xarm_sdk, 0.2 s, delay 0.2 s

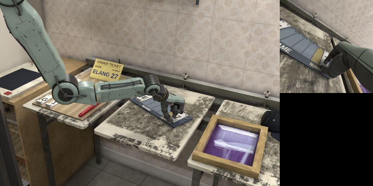R 653 108 32, 10 4 -99, 88 46 11, 5, tips 20 38 148, 21 70 150, 8 53 77, -13 51 68. Base. Camera 294 -1087 800, 15 87 -46, 99 -16 1
arm.set_servo_cartesian([652.8, 108.1, 31.6, 173.8, 0.9, 117.7])
arm.set_gripper_position(36)
arm.move_thumb(19.7, 38.0, 148.4)
arm.move_index(21.5, 70.4, 150.0)
arm.move_middle(8.0, 53.4, 77.3)
arm.move_ring(-13.4, 51.3, 67.9)
base.move(0.0, 0.0, 0.0)

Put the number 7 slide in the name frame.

arm.set_servo_cartesian([651.8, 109.6, 37.5, 173.8, 0.9, 118.1])
arm.set_gripper_position(41)
arm.move_thumb(19.7, 38.4, 148.4)
arm.move_index(21.5, 73.4, 149.0)
arm.move_middle(8.0, 53.4, 77.2)
arm.move_ring(-13.3, 51.3, 67.8)
base.move(-0.3, 0.0, 0.0)
